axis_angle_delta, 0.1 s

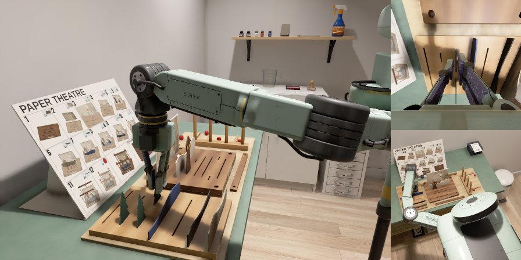R 727 217 892, 0 0 -100, -100 0 0, 10. Base. Camera 466 799 1229, 26 -92 -31, -96 -27 0

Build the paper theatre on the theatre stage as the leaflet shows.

position: 0.0 0.0 -0.5; rotation: 0.36 -0.80 0.48 0.1
base: 0.0 0.0 0.0
